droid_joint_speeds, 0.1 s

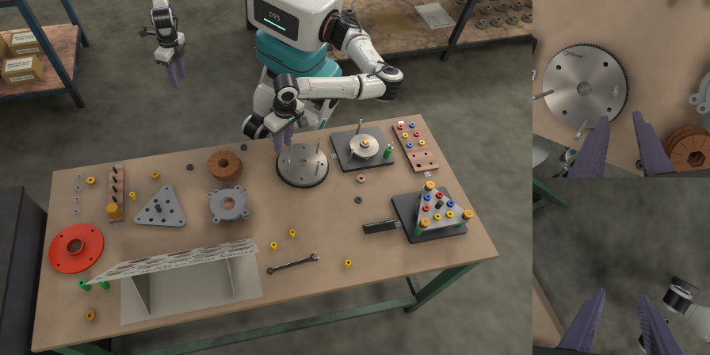R joints 120 37 -114 94 -66 84 -58, 479 -189 162, 0 0 -100, -94 -34 0, 44. L joints 108 55 -96 97 -79 97 -54, 469 300 162, 0 0 -100, 99 -11 0, 32. Torso joints 298. Base. Camera 1087 751 1157, -41 -35 -84, -64 76 0

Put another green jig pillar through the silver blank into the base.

[0.00, 0.00, 0.00, 0.00, 0.00, 0.00, 0.00, 0.65, 0.00, 0.00, 0.00, 0.00, 0.00, 0.00, 0.00, 0.75, 0.000, 0.000, 0.000, -0.51]
